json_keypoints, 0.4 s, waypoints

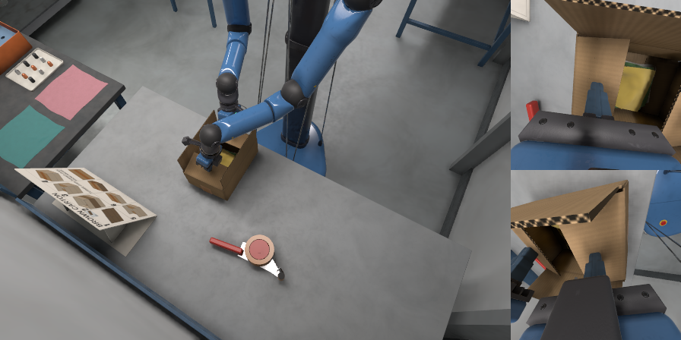R 377 -83 141, 34 17 -92, -94 0 -35, 0. L 546 -89 142, 14 -18 -97, -99 1 -14, 0. Base. Camera 899 380 1239, -35 -25 -90, -49 87 -5
{"right": {"points": [335.7, -103.8, 251.5, 386.2, -83.5, 144.1, 367.4, -83.4, 137.2]}, "left": {"points": [529.6, -67.0, 258.4, 536.0, -88.6, 140.1, 555.8, -88.7, 142.9]}, "base": [0.0, 0.0, 0.000]}

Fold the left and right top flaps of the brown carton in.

{"right": {"points": [345.1, -104.0, 241.8, 388.3, -84.3, 131.2, 369.2, -84.2, 125.5]}, "left": {"points": [527.0, -66.3, 245.3, 533.1, -87.4, 126.9, 553.3, -87.5, 129.7]}, "base": [0.0, 0.2, 0.000]}
